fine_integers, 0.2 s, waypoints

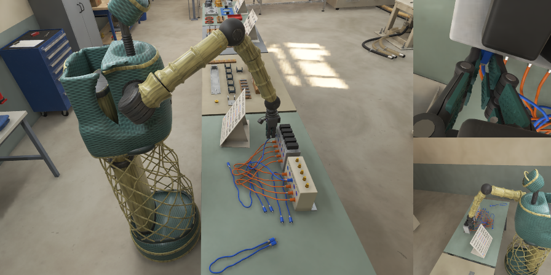R 767 -18 113, 7 -1 -100, -8 -100 1, 13. Base. Camera 307 -1196 1141, 4 76 -65, 99 -10 -5
76735,-1776,11325,31291,-1217,1036,1284,0,0,0

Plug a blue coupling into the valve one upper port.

77053,-1802,11302,31299,-1244,1034,0,-4,8,-1
